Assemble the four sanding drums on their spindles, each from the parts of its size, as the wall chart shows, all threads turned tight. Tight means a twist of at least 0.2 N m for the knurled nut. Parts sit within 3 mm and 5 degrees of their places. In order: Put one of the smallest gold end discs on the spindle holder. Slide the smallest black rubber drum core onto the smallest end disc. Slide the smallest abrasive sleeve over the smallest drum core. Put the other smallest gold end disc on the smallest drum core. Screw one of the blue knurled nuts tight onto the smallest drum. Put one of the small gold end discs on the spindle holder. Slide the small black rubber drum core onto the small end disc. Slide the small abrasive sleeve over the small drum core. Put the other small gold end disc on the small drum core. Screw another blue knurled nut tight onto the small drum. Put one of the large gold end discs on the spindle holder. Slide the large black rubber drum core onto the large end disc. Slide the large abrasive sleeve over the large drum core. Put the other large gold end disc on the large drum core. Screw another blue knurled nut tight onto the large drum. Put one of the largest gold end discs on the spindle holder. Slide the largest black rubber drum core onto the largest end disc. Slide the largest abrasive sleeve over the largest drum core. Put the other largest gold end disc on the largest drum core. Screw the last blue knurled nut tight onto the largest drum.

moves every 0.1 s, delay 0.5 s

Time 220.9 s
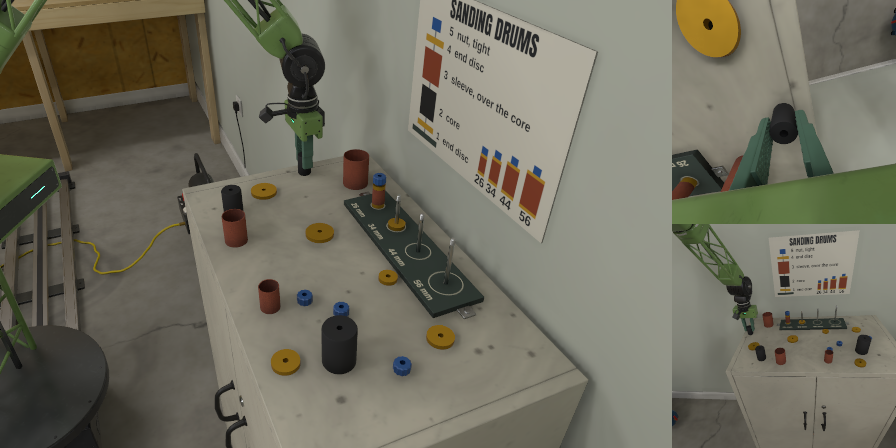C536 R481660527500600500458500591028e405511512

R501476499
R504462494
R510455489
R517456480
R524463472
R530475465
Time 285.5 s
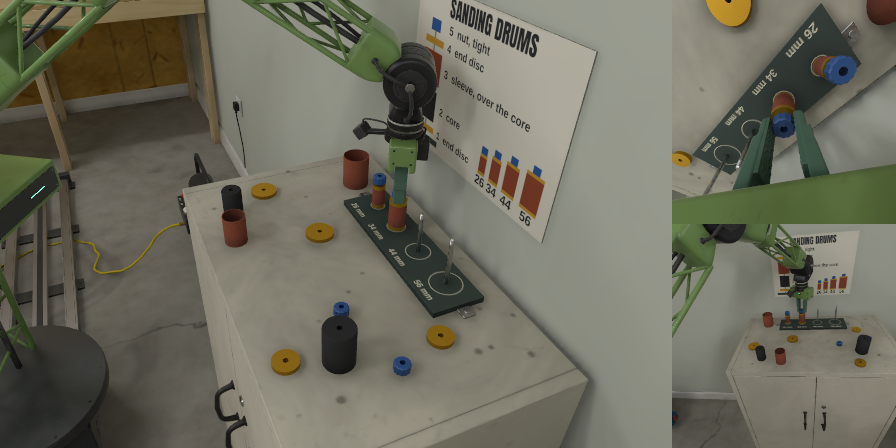C536 R530646472500600500526500597025e426532480

R500500500500540500500
R500500500500541500500
R500500500500539500500
R500500500500537500500
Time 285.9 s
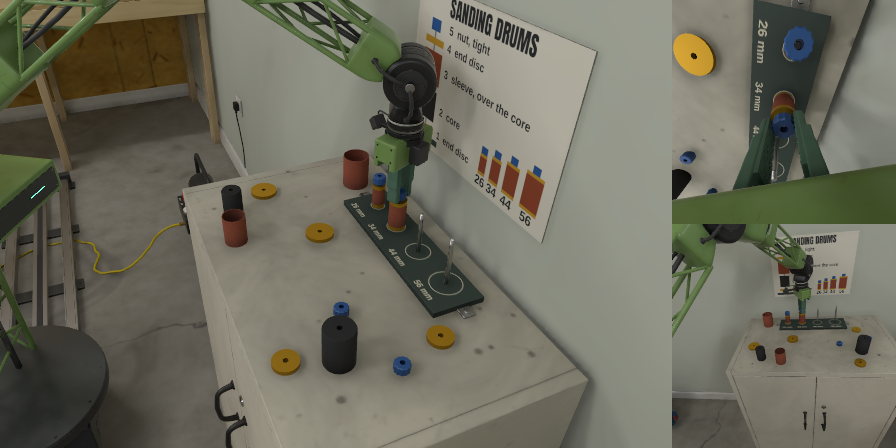C536 R530646472500600500577500564025e426532480

R500500500500536500500
R500500500500534500500
R500500500500529500500
R500500500500522500500
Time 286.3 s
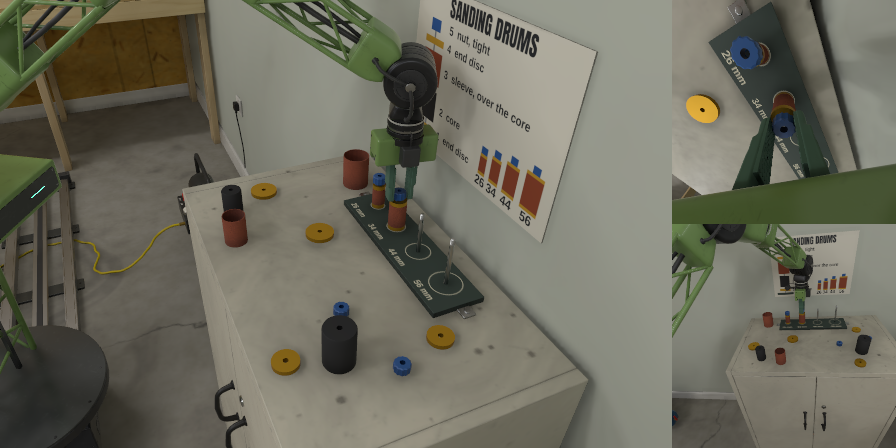C536 R530646472500600500600500509025e426532480

R500500500500513500500
hold
hold
hold
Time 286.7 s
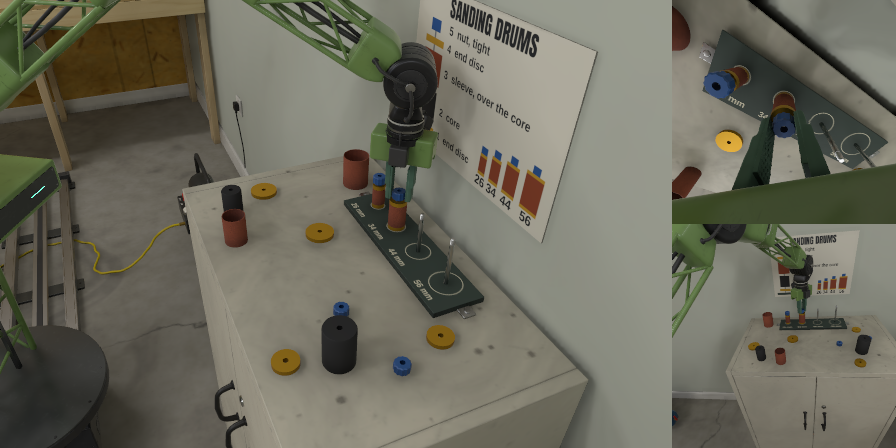C536 R530646472500600500591500458026e426532480

hold
R499499499500501500510
hold
R500500500
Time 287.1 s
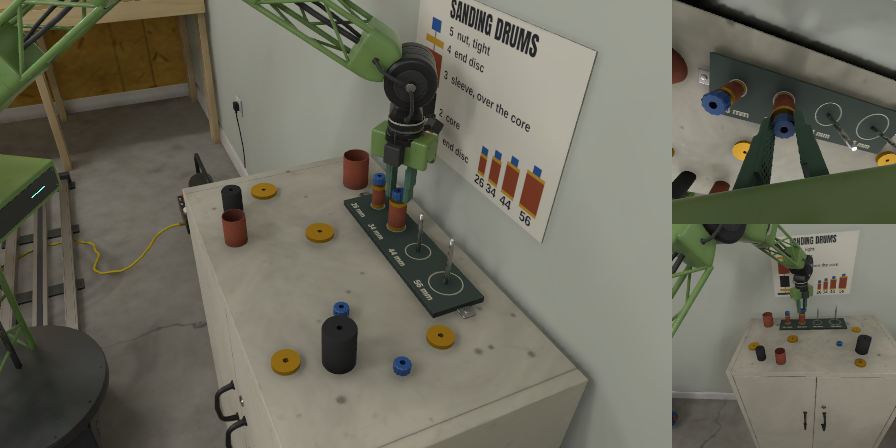C536 R530646472500600500583500444025e426532480

hold
hold
hold
R500489500
R498480497500499500520
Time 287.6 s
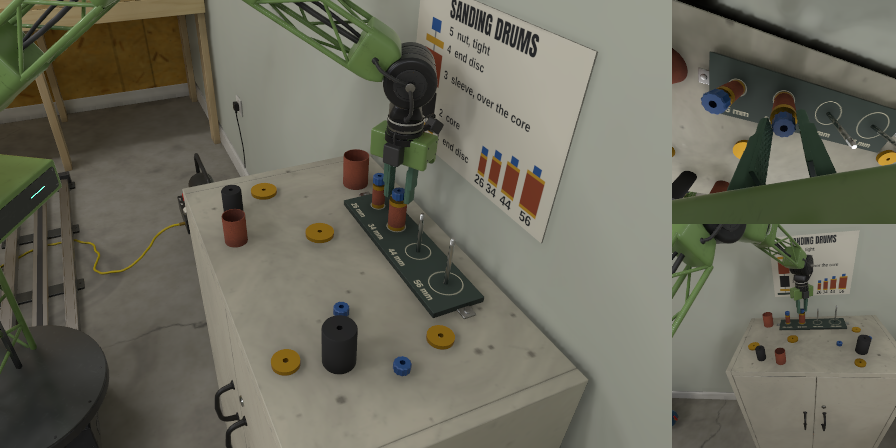C536 R530646472500600500583500444035e426532480

R491480486500495500500
R484488473500491500500
R478493462500487500500
R475496457500483500500
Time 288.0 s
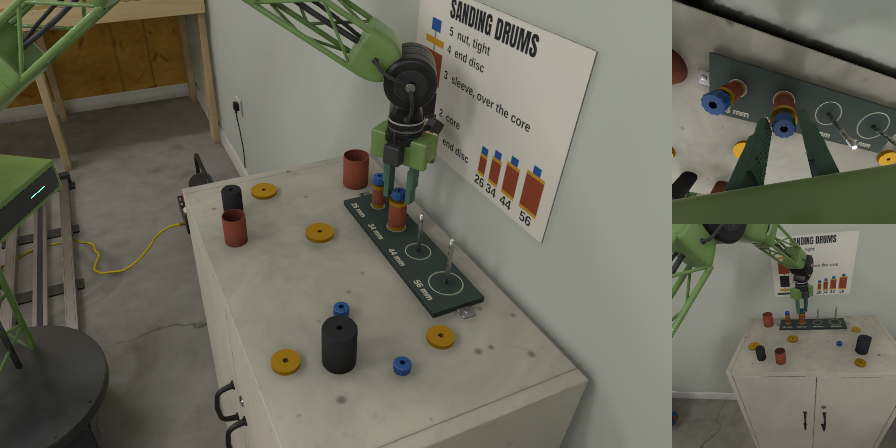C536 R530645472500600500583500444035e426532480

R475500456500482500500
R476500458500482500500
R476499460500481500500
R478501462500481501500
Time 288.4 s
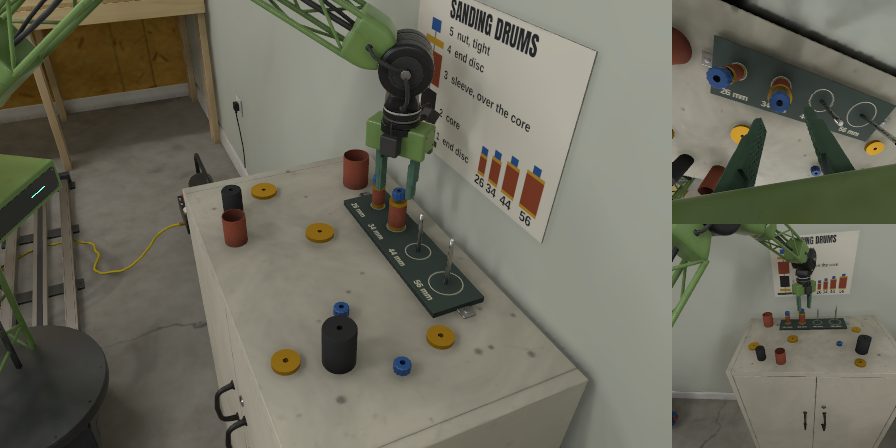C536 R525638463500600500588500452055e420525474

R479501463500482501500
R479501464500482500500
R478500463500481500500
R478500464499481500500
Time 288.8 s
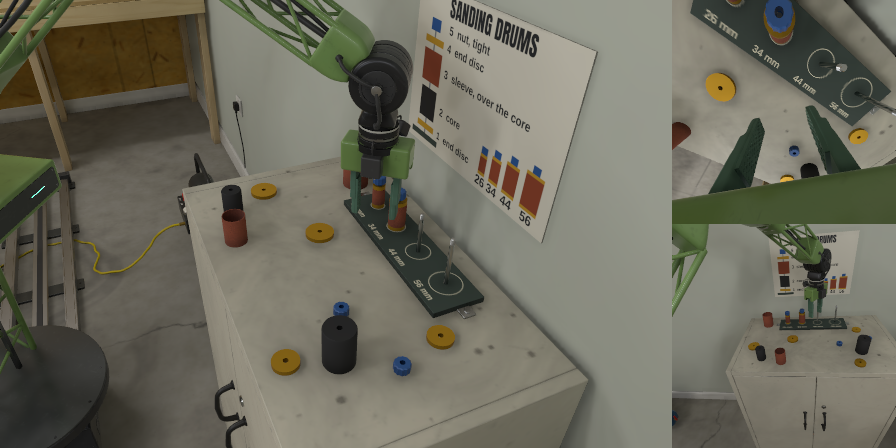C536 R515637444501600500598499479055e413520463

R479501464499482500500
R479501463500482500500
R478502461500482500500
R477504461500482501500
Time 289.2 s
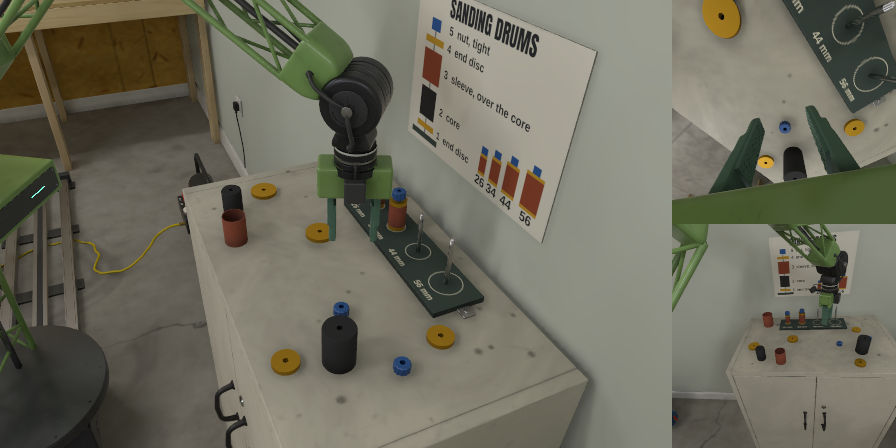C536 R505638427500600500600500508055e408517454

R476510460500481501500
R477519459500482500500
R481528466500484500500
R486533476499487500500
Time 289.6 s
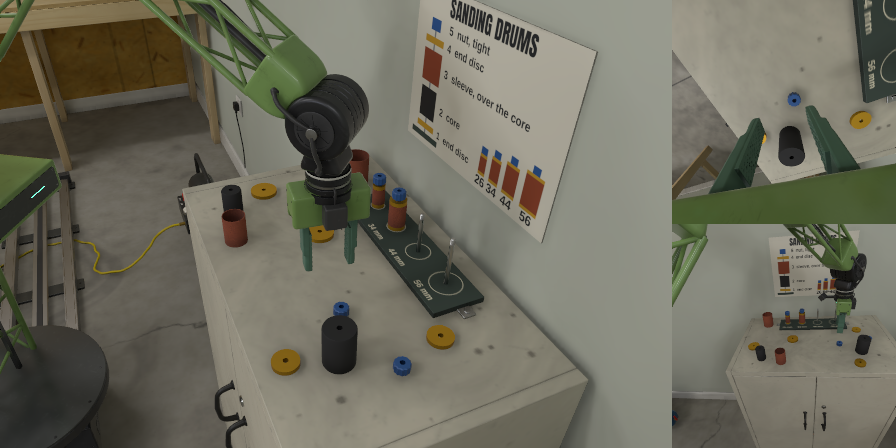C536 R496638410501600500593499536055e403515445

R492531487499492500500
R497523495500496500500
R500513499
R500506500
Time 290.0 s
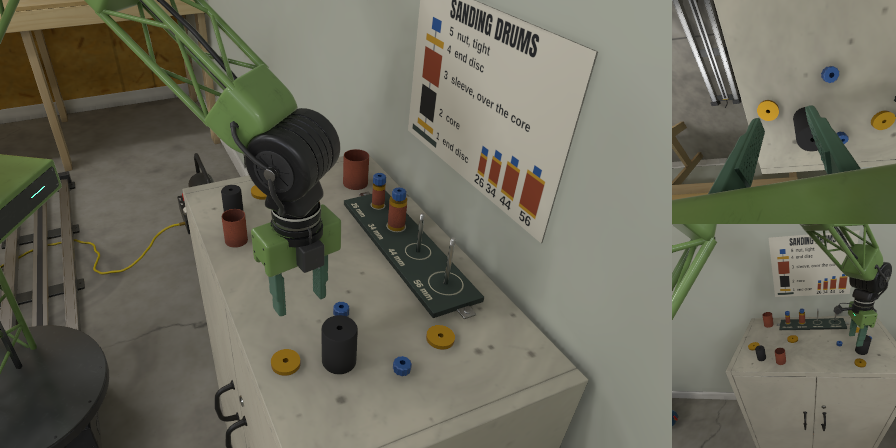C536 R486645392500600501580499560055e400518434

hold
hold
hold
hold
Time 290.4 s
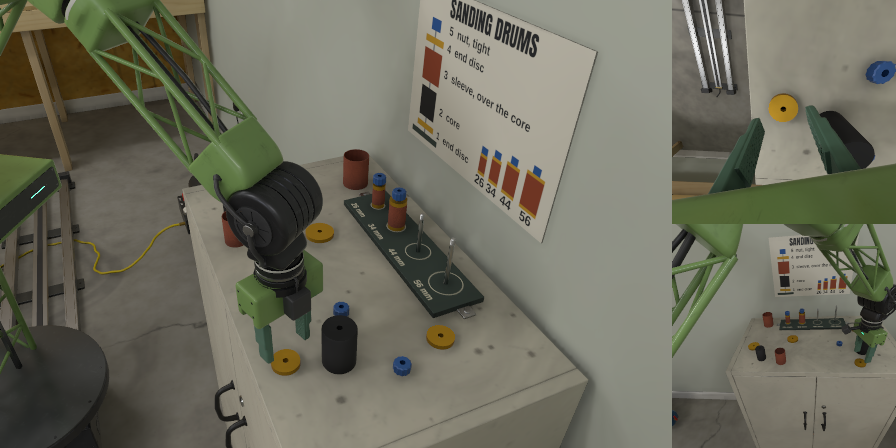C536 R484657387500600500572500569055e403522430

hold
R499507500
R499513500
R500515500
R499513500
R500508500
